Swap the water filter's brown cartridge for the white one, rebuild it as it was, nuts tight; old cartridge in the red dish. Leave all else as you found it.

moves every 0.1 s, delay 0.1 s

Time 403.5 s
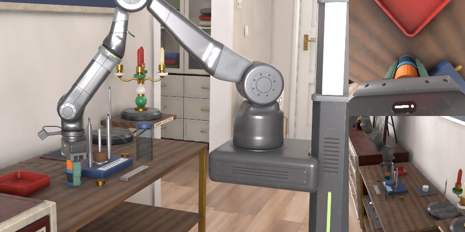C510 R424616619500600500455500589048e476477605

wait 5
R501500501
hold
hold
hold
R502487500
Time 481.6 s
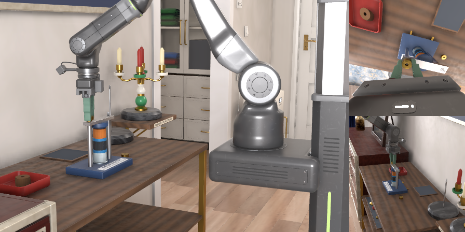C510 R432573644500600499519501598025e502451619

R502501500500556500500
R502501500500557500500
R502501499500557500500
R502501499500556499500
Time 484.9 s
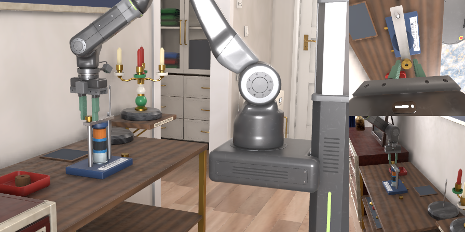C510 R433573644500600500592500461034e502451619

R502501500500444500500
R502501500500444500500
R501500500500444500500
R501500499500444500500
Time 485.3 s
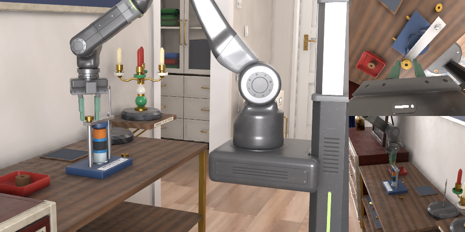C510 R433573644500600500591500542034e502451619

R501500499500444500500
R502500500500444500500
R502500500500444500500
R501501500500444500500
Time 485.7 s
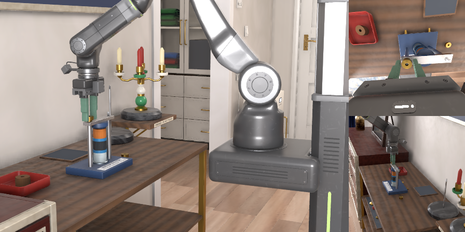C510 R433573644500600500530500595034e502451619

R501501499500444500500
R501500499500444500500
R502500500500444500500
R501500500500444500500
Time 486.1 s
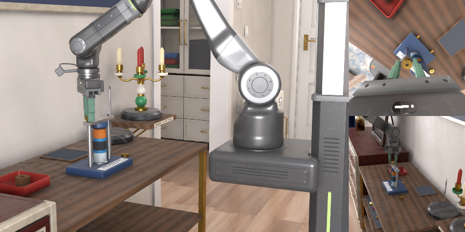C510 R433573644500600500449501586034e502451619

R501500500500444500500
R501500499500444500500
R502501500500444500500
R502501500500444501500
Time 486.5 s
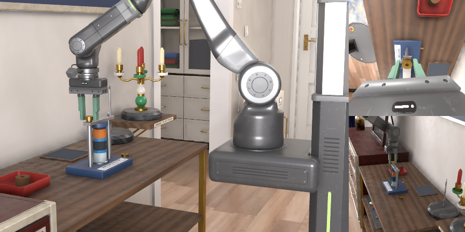C510 R433573644501600500405501530034e502451619

R501500500500444501500
R501500500500444500500
R501500499500445500500
R501500499500462500500
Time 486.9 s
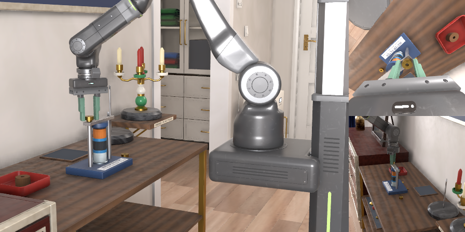C510 R433573644501600500419501441034e502451619

R502500500500484500500
hold
hold
R501500499500501501466
hold
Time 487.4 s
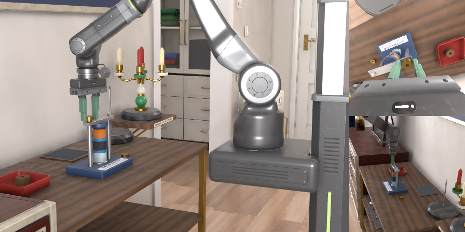C510 R433573644501600500436500423034e502451619

R501500500500500500500
hold
R501500500500502500500
R501501500500519500500
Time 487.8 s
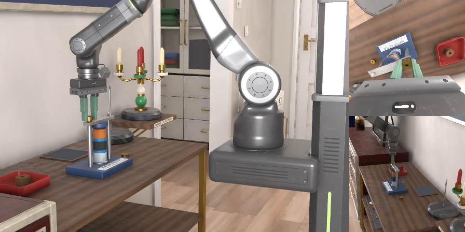C510 R433573644500600500435500424025e502451619

R501501500500541500500
R502501500500553500500
R502501500500555500500
R502501500500556500500
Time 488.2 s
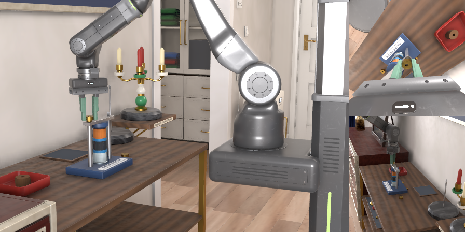C510 R433573644500600500411500455025e502451619

R502501500500556500500
R502501500500556500500
R502501500500556500500
R503501500500557500500
